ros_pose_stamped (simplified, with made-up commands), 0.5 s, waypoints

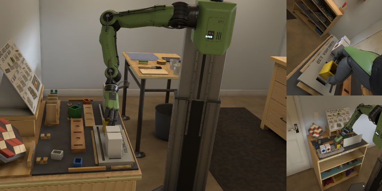R 311 -448 82, 3 -19 -98, 96 29 -3, 57, tips 15 11 125, 24 83 125, 6 83 125, -10 40 66. Base. Camera 1619 -270 701, -94 -2 -34, -5 100 8
pose: {position: {x: 0.3108, y: -0.4479, z: 0.0824}, orientation: {x: 0.592, y: 0.800, z: -0.069, w: 0.068}}
gripper: {position: 0.0566}
thumb: {thumb_x: 0.0149, thumb_y: 0.0112, thumb_z: 0.1247}
index: {index_x: 0.0235, index_y: 0.0827, index_z: 0.1253}
middle: {middle_x: 0.0061, middle_y: 0.0828, middle_z: 0.1252}
ring: {ring_x: -0.0098, ring_y: 0.0403, ring_z: 0.0661}
base: {forward: 0.0000, left: 0.0000, turn_left: 0.000}

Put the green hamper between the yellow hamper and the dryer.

pose: {position: {x: 0.3107, y: -0.4478, z: 0.1363}, orientation: {x: 0.592, y: 0.800, z: -0.070, w: 0.067}}
thumb: {thumb_x: 0.0147, thumb_y: 0.0112, thumb_z: 0.1247}
index: {index_x: 0.0236, index_y: 0.0829, index_z: 0.1254}
middle: {middle_x: 0.0056, middle_y: 0.0831, middle_z: 0.1251}
ring: {ring_x: -0.0098, ring_y: 0.0406, ring_z: 0.0665}
